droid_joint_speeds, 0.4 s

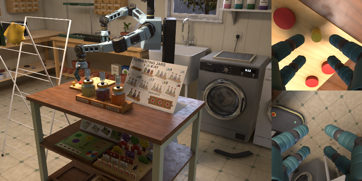R joints -49 133 43 104 -66 72 -72, 474 -252 230, 0 0 -100, 39 -92 0, 22, tips 19 -19 131, 19 19 131, -19 19 131, -19 -19 131. L joints 69 53 -78 75 -101 81 24, 539 355 87, 0 0 -100, 100 4 0, 34, tips 19 25 131, 19 -25 131, -19 -25 131, -19 25 131. Torso joints 753. Base. Camera 25 2218 678, 6 -94 -34, -100 -7 1

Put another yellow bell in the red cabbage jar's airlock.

[0.00, 0.00, 0.00, 0.00, 0.00, 0.00, 0.00, 0.80, 0.000, 0.000, 0.000, 0.000, 0.000, 0.000, 0.000, 0.000, 0.000, 0.000, 0.000, 0.000, -0.10, -0.09, -0.03, -0.10, -0.05, -0.14, 0.01, 0.75, 0.000, -0.010, 0.000, 0.000, 0.011, -0.001, 0.000, 0.011, -0.002, 0.000, -0.012, -0.001, 0.000, 0.000, 0.000, 0.000]
